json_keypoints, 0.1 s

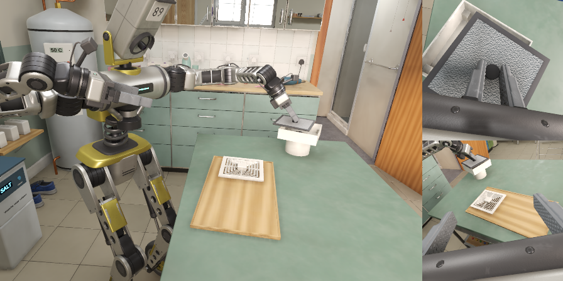R 350 -183 1163, 38 87 -31, 92 -40 0, 110. L 495 456 996, 54 33 -77, 52 -85 0, 20. Base. Camera 897 -596 1334, -57 73 -39, 78 63 4
{"right": {"points": [304.8, -287.8, 1200.3, 290.2, -157.4, 1162.7, 409.7, -208.8, 1163.0]}, "left": {"points": [430.0, 416.2, 1088.8, 505.6, 438.7, 996.1, 484.7, 472.9, 996.1]}, "base": [0.0, 0.0, 0.000]}

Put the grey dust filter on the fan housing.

{"right": {"points": [304.9, -287.9, 1200.2, 290.4, -157.6, 1162.7, 409.8, -208.9, 1163.0]}, "left": {"points": [430.2, 430.9, 1084.6, 499.0, 465.2, 992.0, 487.8, 481.8, 992.0]}}
